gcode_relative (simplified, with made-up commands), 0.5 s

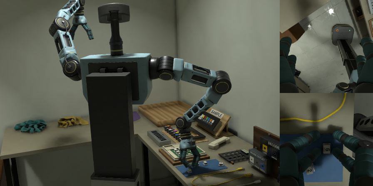R 129 -336 54, -33 -18 -93, -50 87 1, 20, tips 19 -18 131, 19 18 131, -19 18 131, -19 -18 131. L 471 346 710, 0 0 -100, 0 -100 0, 112, tips 19 66 131, 19 -66 131, -19 -66 131, -19 66 131. Base. Camera -1552 -482 836, 95 22 -22, 22 -97 -6

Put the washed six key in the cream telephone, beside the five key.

T1 G91 G1 X0.8 Y2.8 Z-24.8 A-0.1 B-0.4 C-0.5 S14.9
T1 M100 (thumb) 0.0 4.0 0.0
T1 M100 (index) 0.0 -5.1 0.1
T1 M100 (middle) 0.0 -3.9 0.5
T1 M100 (ring) 0.0 5.0 -0.1
T2 G91 G1 X0.0 Y0.1 Z0.0
